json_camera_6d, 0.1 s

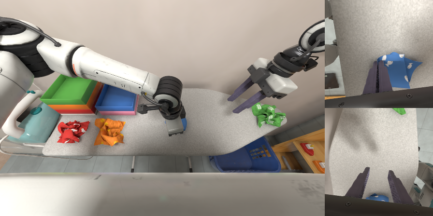R 295 -15 443, -21 56 80, 0 82 -57, 50. L 47 93 481, 13 50 85, -18 -83 52, 3. Base. Head 0 55. Camera 1343, 0 -57 -82
{"right": {"position": [0.295, -0.015, 0.443], "rotation": [0.978, 0.117, 0.172, 0.002, 0.822, -0.570], "gripper": 0.050}, "left": {"position": [0.047, 0.093, 0.481], "rotation": [-0.975, 0.220, 0.014, -0.181, -0.835, 0.520], "gripper": 0.003}, "base": [0.000, 0.000, 0.000], "head": [0.001, 0.959]}

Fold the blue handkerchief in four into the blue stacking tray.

{"right": {"position": [0.295, -0.015, 0.443], "rotation": [0.978, 0.117, 0.172, 0.002, 0.822, -0.570], "gripper": 0.050}, "left": {"position": [0.047, 0.093, 0.482], "rotation": [-0.975, 0.220, 0.016, -0.180, -0.834, 0.521], "gripper": 0.000}, "base": [0.000, 0.000, 0.000], "head": [-0.001, 0.958]}
